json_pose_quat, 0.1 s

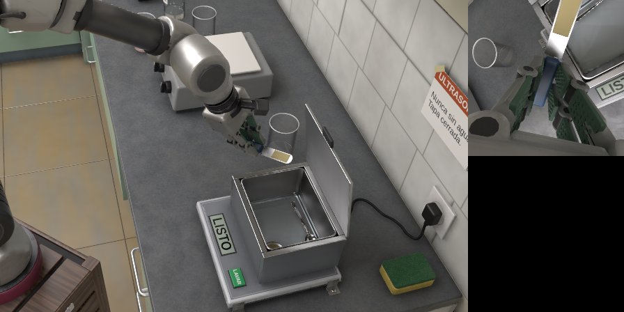R 663 -439 1073, 35 -27 -90, -93 4 -37, 17. Camera -91 -763 1890, 62 29 -72, 48 -88 5
{"arm": {"position": [0.663, -0.439, 1.073], "rotation": [0.040, -0.657, 0.720, -0.222], "gripper": 0.017}}

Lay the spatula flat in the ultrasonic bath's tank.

{"arm": {"position": [0.653, -0.460, 1.075], "rotation": [0.049, -0.589, 0.775, -0.222], "gripper": 0.000}}
